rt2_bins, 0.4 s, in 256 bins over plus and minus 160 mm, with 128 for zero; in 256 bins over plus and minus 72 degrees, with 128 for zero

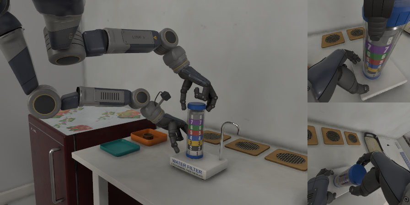R 593 -88 212, -1 1 -100, 72 -70 -1, 65, tips 14 6 124, 24 86 125, 6 86 125, -9 40 62, -22 41 55. L 592 -47 61, -1 -54 -84, -100 0 1, 73, tips 15 -3 124, 24 -90 126, 6 -91 125, -10 -40 66, -22 -39 60. Base. Camera -76 -592 388, 67 72 -19, 73 -68 1

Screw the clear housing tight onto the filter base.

0 129 127 128 128 128 198 85 128 128 128 127 128 128 129 128 128 128 128 129 128 127 131 128 128 128 128 128 128 62 128 128 128 128 128 128 128 128 128 128 128 128 128 128 128 128 128 128
